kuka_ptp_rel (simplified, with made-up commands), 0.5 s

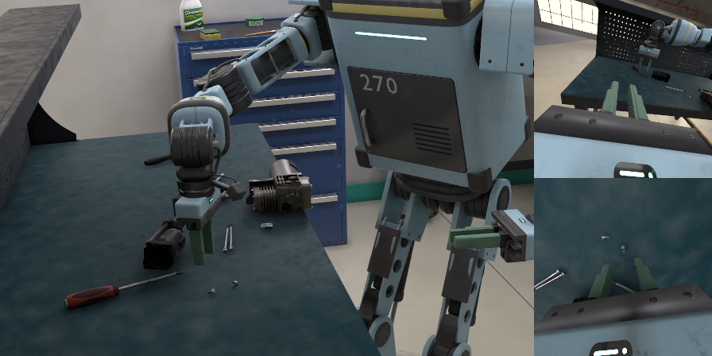R joints 91 8 -74 49 -111 88 -77, 615 -98 84, -1 1 -100, 90 44 0, 40. L joints 22 83 -51 114 -131 -39 6, 407 310 142, 71 -70 0, -70 -71 -1, 18. Torso joints 468. Base. Camera 1484 872 697, -69 -64 -34, -66 75 -5

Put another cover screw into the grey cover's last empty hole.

R: PTP_REL {A1 -3.39, A2 -2.46, A3 -1.40, A4 -6.34, A5 -1.49, A6 -5.93, A7 -0.87}
R: GRIP(16.9)
L: PTP_REL {A1 -0.03, A2 0.04, A3 0.00, A4 0.04, A5 0.05, A6 -0.03, A7 -0.07}
